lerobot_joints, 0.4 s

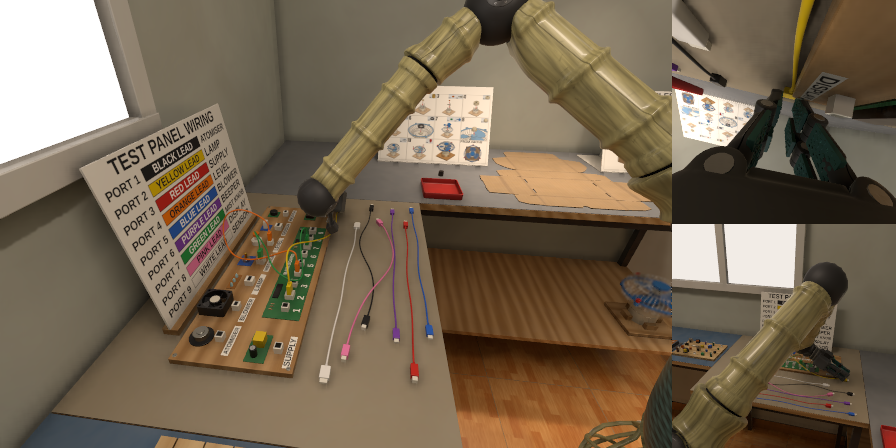R joints 133 26 11 100 -95 -83 -35, 742 -541 24, -5 -87 -49, 100 -7 1, 15. Torso joints 458. Camera 599 305 462, 15 -85 -51, -98 -17 0
{"j1.pos": 132.5, "j2.pos": 26.2, "j3.pos": 11.1, "j4.pos": 100.4, "j5.pos": -94.7, "j6.pos": -83.0, "j7.pos": -34.9, "grip.pos": 14, "t1.pos": 458.4}

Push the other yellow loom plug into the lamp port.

{"j1.pos": 135.3, "j2.pos": 27.1, "j3.pos": 13.8, "j4.pos": 99.8, "j5.pos": -89.8, "j6.pos": -84.1, "j7.pos": -35.0, "grip.pos": 0, "t1.pos": 456.3}
